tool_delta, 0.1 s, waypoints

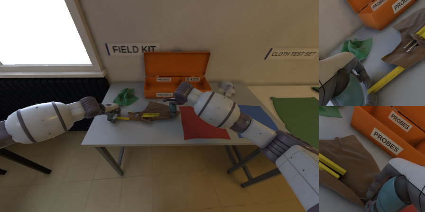R 96 605 517, 1 97 -24, -9 24 97, 6, tips 21 45 153, 30 71 155, 6 71 154. L -297 628 503, 0 100 0, -21 0 -98, 3, tips 25 -41 134, 27 -72 135, 9 -56 78. Base. Head 0 45. Camera 1448, 0 71 71, 100 0 0

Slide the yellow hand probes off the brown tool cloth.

R499500503500500500502t500500501i500504501m500500501 L492500501499499500497t500496499i501505498m500500501 B500500500 E501497
